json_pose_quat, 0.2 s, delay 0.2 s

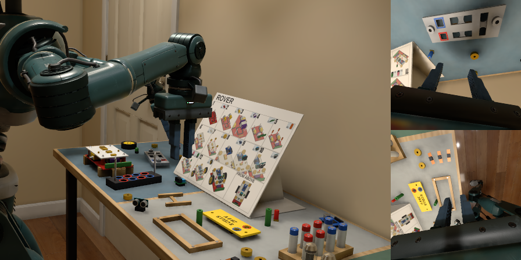R 279 -420 221, 0 0 -100, -100 -10 0, 19. L 579 225 107, 33 -22 -92, 55 83 0, 52. Base. Camera -180 -1287 471, 48 85 -20, 87 -48 5
{"right": {"position": [0.279, -0.420, 0.221], "rotation": [0.002, -0.740, 0.672, 0.000], "gripper": 0.019}, "left": {"position": [0.579, 0.225, 0.107], "rotation": [0.193, 0.283, 0.938, -0.058], "gripper": 0.052}, "base": [0.000, 0.000, 0.000]}

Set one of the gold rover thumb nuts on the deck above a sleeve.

{"right": {"position": [0.279, -0.420, 0.220]}, "left": {"position": [0.693, 0.240, 0.098], "rotation": [0.308, 0.036, 0.951, -0.009], "gripper": 0.042}}
